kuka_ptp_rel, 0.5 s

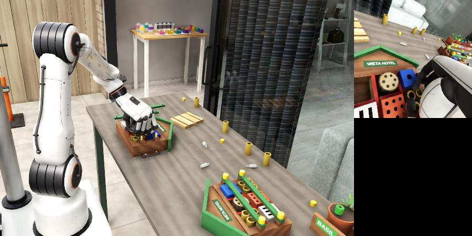R joints -56 10 114 -62 80 99, 429 312 61, 1 3 -100, 70 -71 -1, 14, tips 24 41 155, 25 88 157, 9 64 89, -14 61 79, -32 60 72. Torso joints 453. Base. Camera 16 -785 720, 42 79 -44, 89 -45 4

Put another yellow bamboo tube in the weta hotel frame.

PTP_REL {A1 -0.17, A2 -1.61, A3 -0.55, A4 -0.22, A5 2.21, A6 -2.15}
GRIP(17.3)
SET_thumb({thumb_x 0.4, thumb_y -1.2, thumb_z -0.2})
SET_ring({ring_x -1.1, ring_y 0.0, ring_z 0.0})
SET_little({little_x 1.0, little_y 0.0, little_z -0.1})
